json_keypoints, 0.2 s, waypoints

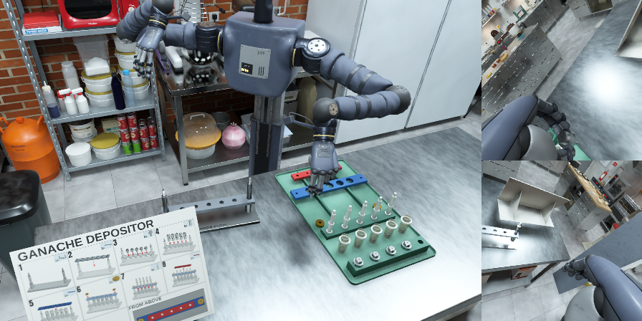R 379 -270 402, 0 0 -100, 100 0 0, 96, tips 15 -12 123, 21 106 124, 4 106 125, -13 107 122, -28 104 102. L 546 368 224, 0 0 -100, -94 -34 0, 22, tips 16 -27 124, 23 -65 125, 6 -64 125, -10 -43 56, -22 -42 51. Base. Camera 1364 475 914, -74 -31 -60, -40 92 2
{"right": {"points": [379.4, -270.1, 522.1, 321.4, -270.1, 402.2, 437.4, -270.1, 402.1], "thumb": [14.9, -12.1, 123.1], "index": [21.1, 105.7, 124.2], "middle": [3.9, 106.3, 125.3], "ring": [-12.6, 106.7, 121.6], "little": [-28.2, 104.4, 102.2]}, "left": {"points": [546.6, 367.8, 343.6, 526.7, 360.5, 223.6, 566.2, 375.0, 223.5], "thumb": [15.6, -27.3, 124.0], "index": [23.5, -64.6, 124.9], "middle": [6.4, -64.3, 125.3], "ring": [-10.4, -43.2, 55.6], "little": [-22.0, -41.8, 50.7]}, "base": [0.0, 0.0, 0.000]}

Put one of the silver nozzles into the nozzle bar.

{"right": {"points": [379.4, -270.4, 522.0, 321.3, -270.4, 402.1, 437.3, -270.4, 402.0], "thumb": [14.9, -12.0, 123.1]}, "left": {"points": [562.9, 315.5, 348.4, 549.5, 311.5, 228.4, 575.9, 319.4, 228.4], "thumb": [16.3, -41.3, 120.5], "index": [22.4, -58.1, 123.9], "middle": [6.1, -57.8, 123.1], "ring": [-10.6, -43.5, 55.3], "little": [-21.6, -41.7, 50.7]}}
